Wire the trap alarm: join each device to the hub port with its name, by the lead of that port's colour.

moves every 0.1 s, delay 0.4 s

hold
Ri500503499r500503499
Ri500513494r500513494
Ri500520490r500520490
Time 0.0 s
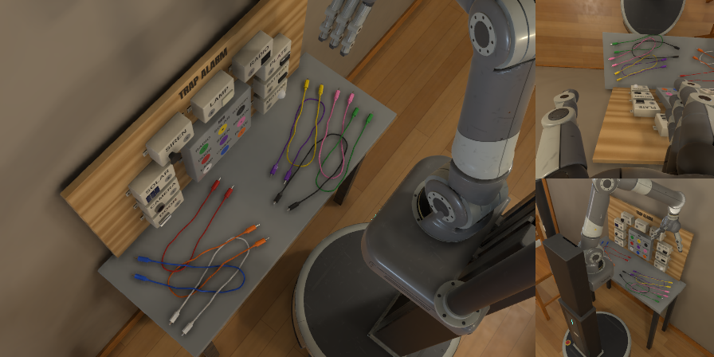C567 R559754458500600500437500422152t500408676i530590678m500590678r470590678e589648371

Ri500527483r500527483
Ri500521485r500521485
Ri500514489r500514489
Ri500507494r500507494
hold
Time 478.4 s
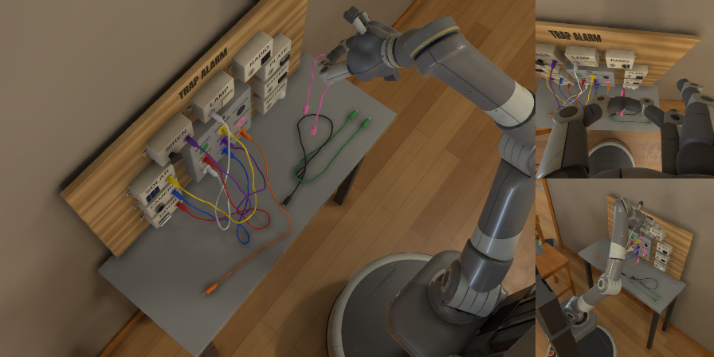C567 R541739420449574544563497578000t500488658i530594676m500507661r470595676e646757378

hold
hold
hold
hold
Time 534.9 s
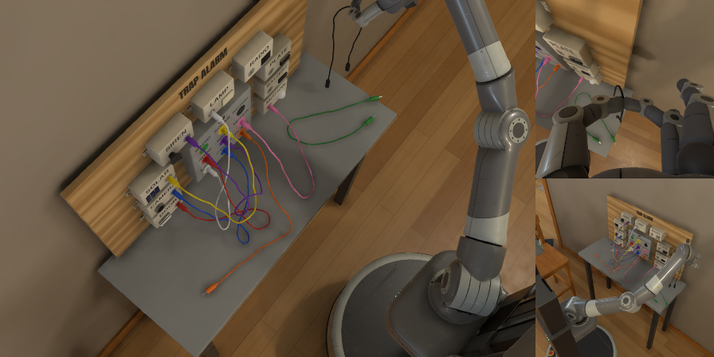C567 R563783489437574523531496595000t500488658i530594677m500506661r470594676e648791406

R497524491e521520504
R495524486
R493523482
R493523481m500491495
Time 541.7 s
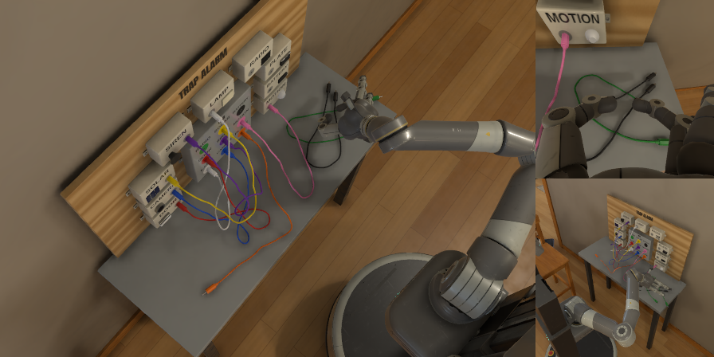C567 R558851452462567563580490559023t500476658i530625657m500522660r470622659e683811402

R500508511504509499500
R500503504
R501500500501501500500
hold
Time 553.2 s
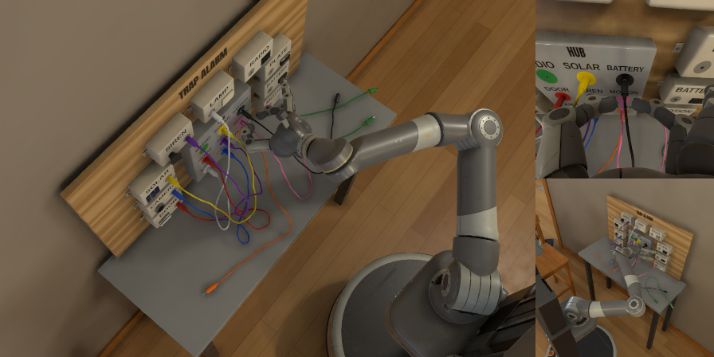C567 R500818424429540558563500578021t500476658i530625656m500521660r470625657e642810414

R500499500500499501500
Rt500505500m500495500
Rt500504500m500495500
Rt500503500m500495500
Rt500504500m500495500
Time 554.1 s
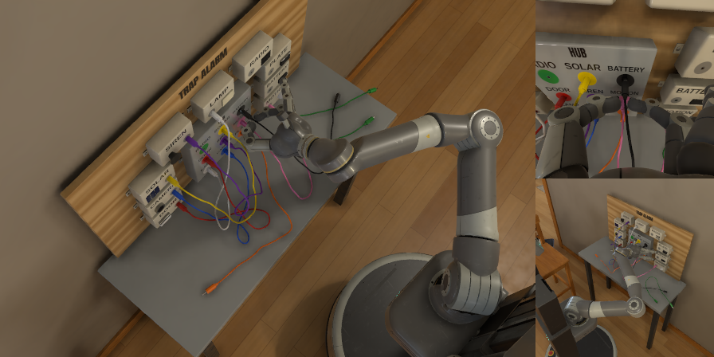C567 R500818424428539557562500578008t500482658i530625656m500514660r470625657e642811414

R495499504t500500499m500498499
R493499507t500506496i500497503m500490494r500498502
R491500508t500511493i500494505m500482488r500494505
R491500507t500515491i500493506m500476484r500491508
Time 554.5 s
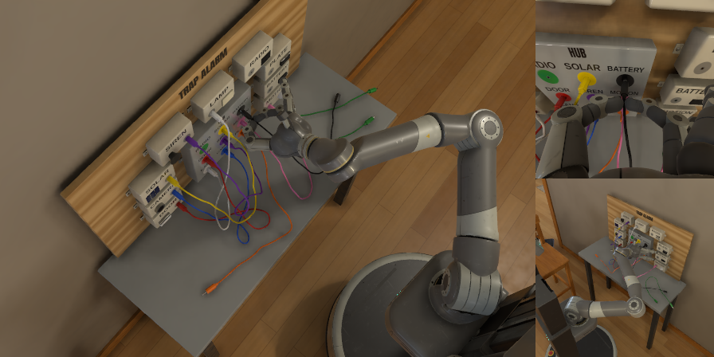C567 R500818424428539557562500578000t500486659i530625656m500510661r470625657e642811414

R491501507i500492506r500492507
R490501508i500492506r500492506e492506502
R490501509i500492506r500492506e492506502
Ri500492505e492503501
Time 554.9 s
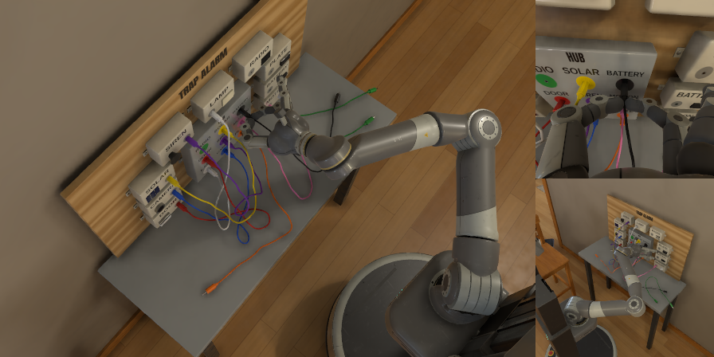C567 R499817426428539557562500578001t500487657i530622659m500511660r470623659e641811414

R492501508i500492505r500498501
R493501507i500492505
R496501504i500492505
R499501502i500492504r500497502
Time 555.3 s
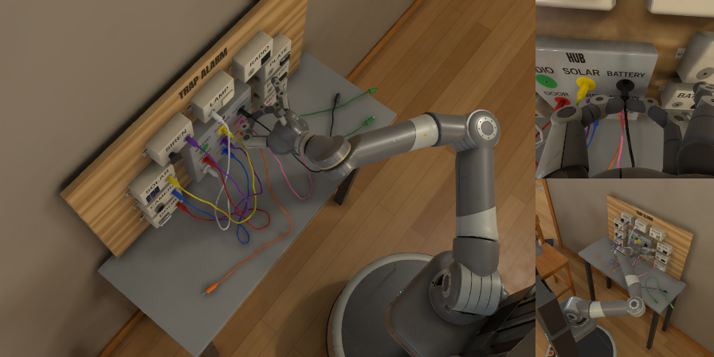C567 R498817426428539557562500578001t500487657i530613666m500512659r470610669e640812415

Ri500493504r500495503
R498501502i500494503
hold
hold
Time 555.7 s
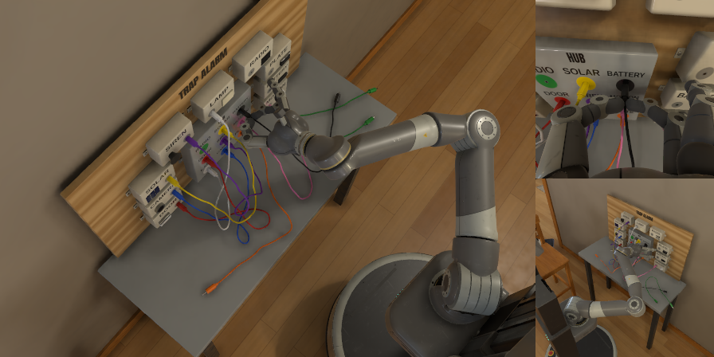C567 R499817426428538557562500578001t500487657i530603672m500511660r470608670e640812415

R498501501t500512492i500502499m500478486r500501499
R499501500t500504496i500514492m500490493r500510494
R500501500t500495500i500522487m500504498r500518487
Rt500491501i500521486m500509500r500517487
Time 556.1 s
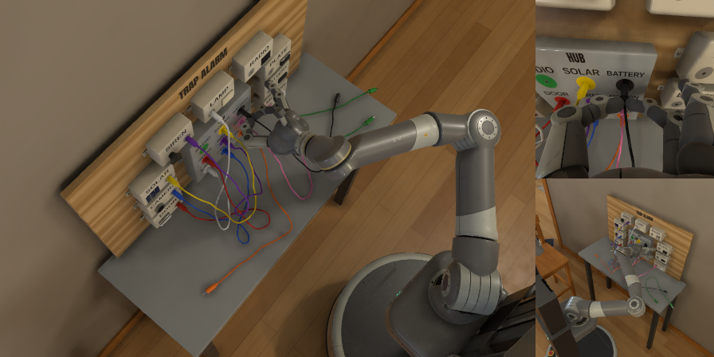C567 R499817426428539557562500578001t500487658i530595676m500511660r470603673e641811415

Rt500491502i500516489m500511501
R502499498t500494501i500510492m500507501r500508493
R510497491t500498500r500507494
R520493484r500507494e515492496
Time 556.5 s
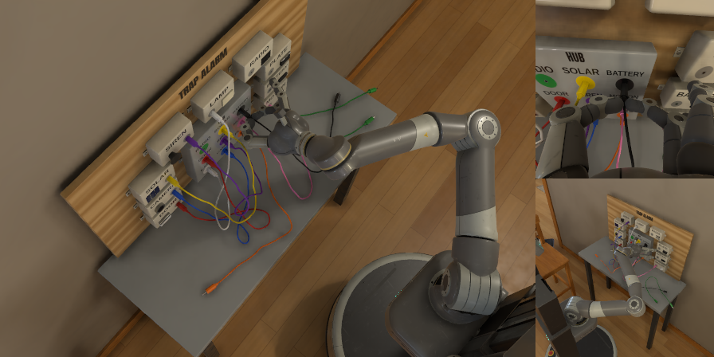C567 R499817426428539558562500578004t500485657i530612667m500511659r470615665e641811415

R532490481498501497500r500505496e523484492
R540489483496502493500m500499500r500503497e528474487
R547489495494503487500e532467482
R550492509493504483500e531468480
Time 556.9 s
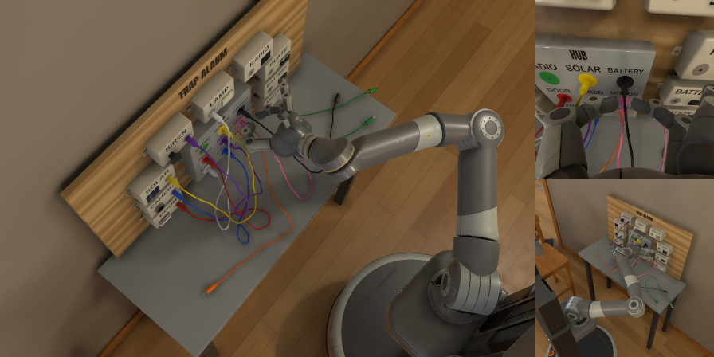C567 R502817423428539557562500578019t500478658i530624658m500520660r470621661e643810414

R550500519495508487500e531479482
R548510525498511493500e531491485
R544520528499514496500e528495487
R540528529500517498500e521495489
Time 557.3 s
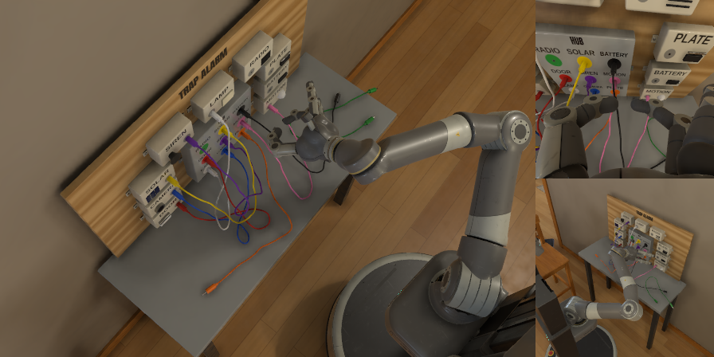C567 R520812419436551557565496576018t500478658i530624657m500519660r470624657e655801409

R535533529501518498500e513493491
R533535530501519498500e507492493
R530537530500519498500e500491495
R526539531501519498500e492491499
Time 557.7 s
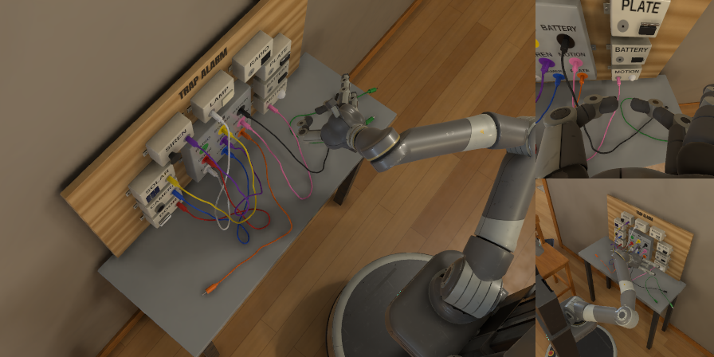C567 R541818430452558565577492564018t500478658i530624657m500519660r470625657e669796403

R521541532502519499500e484493504
R517542531502519499500e477496508
R513541529502517498500e472499511
R508538526503515498500e470503513
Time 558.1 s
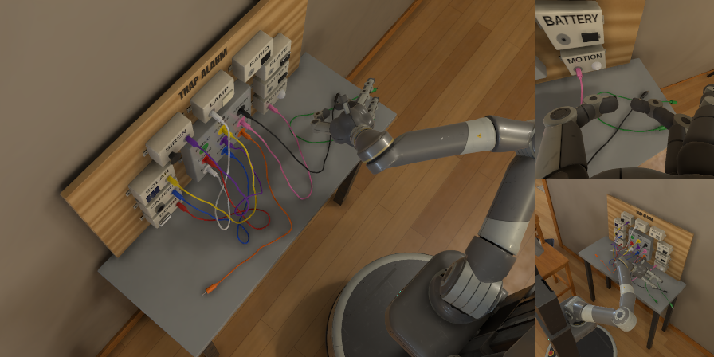C567 R555834444473559576591490540018t500478658i530624657m500519660r470625657e673794400

R504530520503511499500e473505511
R501522514502508499500e479505508
R500511507
hold
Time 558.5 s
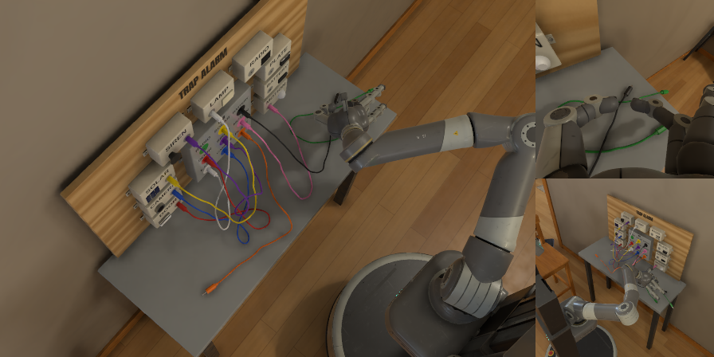C567 R563852457495556583598488514018t500478658i530624657m500519660r470625657e664793403

hold
hold
R500500500
hold
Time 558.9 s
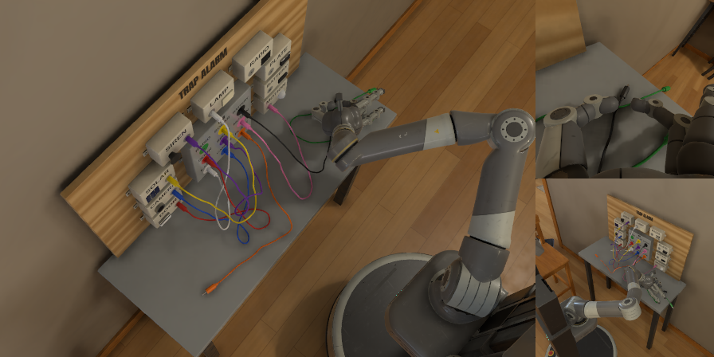C567 R563860463504554584599486504018t500478658i530624657m500519660r470625657e656795406

hold
R498503502500509498500
R497506506500517496500
R497510512500516496500e458497505
R502513518500511497500
R503514517499506498500
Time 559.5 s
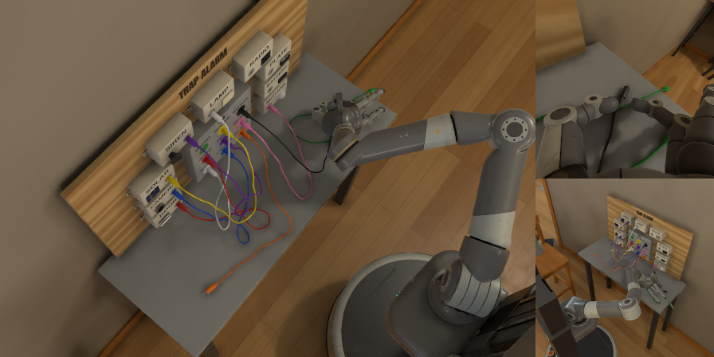C567 R564860463505554584599486503018t500478658i530624657m500519660r470625657e656795406

R501510511
R501505505
R501502502
hold
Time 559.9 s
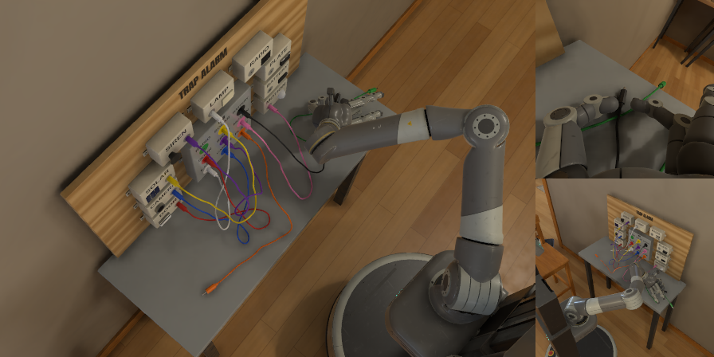C567 R564865469525554581597481482018t500478658i530624657m500519660r470625657e640793408

hold
Rt500505500m500495500
hold
Rm500495500
Rt500504500m500495500
